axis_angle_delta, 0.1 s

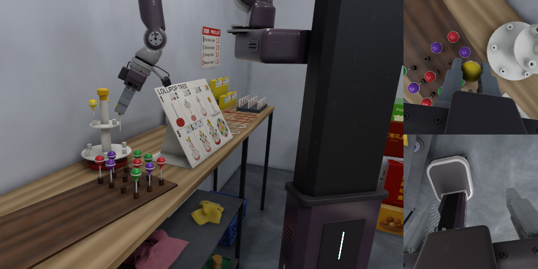R 329 -249 323, 0 0 -100, 0 -100 0, 94. L 128 552 223, -1 47 -89, 100 -1 -2, 25. Base. Camera -768 512 401, 93 -22 -28, -22 -98 3

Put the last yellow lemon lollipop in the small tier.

right position: 0.0 0.0 0.0; rotation: -0.64 0.77 -0.06 0.1
left position: 2.8 0.1 1.1; rotation: -0.01 0.00 -1.00 9.5; gripper: 1.5
base: 0.0 0.0 0.0
